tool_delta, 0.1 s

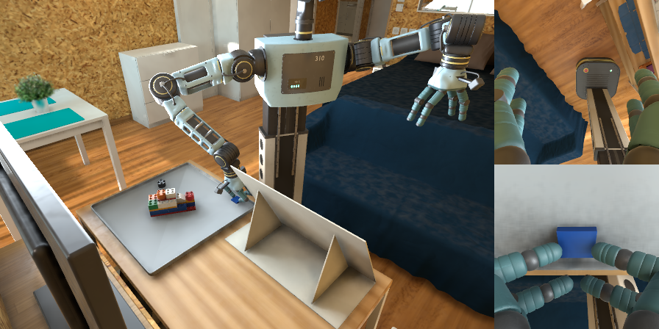R -36 728 953, 19 96 19, -71 0 71, 24, tips 19 -20 109, 19 20 109, -19 11 109, -19 -11 109. L 513 341 798, 0 100 0, -97 0 -23, 112, tips 19 66 131, 19 -66 131, -19 -66 131, -19 66 131. Base. Camera 733, -1 52 85, 100 2 0

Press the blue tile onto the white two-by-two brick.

R500500500500500500501t500500500i500500500m500495500r500505500 L500500500500500500500 B500500500
